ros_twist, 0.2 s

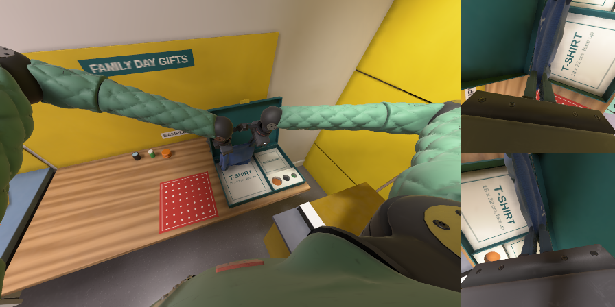R 625 -295 176, 34 17 -92, 94 -2 34, 7. L 625 -163 177, 34 -17 -93, -94 -4 -34, 8. Base. Head -18 48. Camera 138 -30 718, 63 -20 -75, -31 -95 0

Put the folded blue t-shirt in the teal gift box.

right_twist: {linear: {x: -0.061, y: 0.000, z: -0.050}, angular: {x: 0.00, y: 0.00, z: 0.00}}
right_gripper: {position: 0.006}
left_twist: {linear: {x: -0.060, y: 0.000, z: -0.051}, angular: {x: 0.00, y: 0.00, z: 0.00}}
left_gripper: {position: 0.005}
cmd_vel: {linear: {x: 0.000, y: 0.000}, angular: {z: 0.00}}
head: {pan: 0.00, tilt: 0.00}
